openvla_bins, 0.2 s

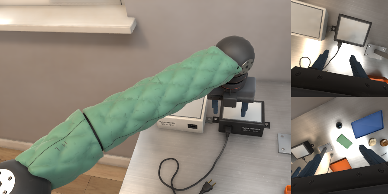R 555 -88 655, 15 71 69, 90 19 -38, 110. L 228 36 795, 19 60 78, 95 8 -29, 61. Camera 1510, -14 -71 -69

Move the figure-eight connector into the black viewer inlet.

done
